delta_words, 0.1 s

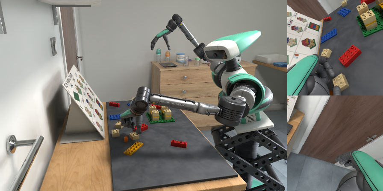R 118 202 1596, 0 100 1, -99 0 16, 96, tips 15 -12 123, 21 106 124, 4 106 125, -13 107 122, -28 104 102. L -42 469 878, 0 100 0, 48 0 -88, 12, tips 17 -28 107, 18 -66 107, 7 -44 74, -10 -40 66, -21 -39 60. Base. Camera 513, 0 32 95, 100 1 0

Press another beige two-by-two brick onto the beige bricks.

R right 0t500500500 L left 2 down 1 near 1 tipleft 1t500500500i500501500m500500499r500500500l500500500 B500500500
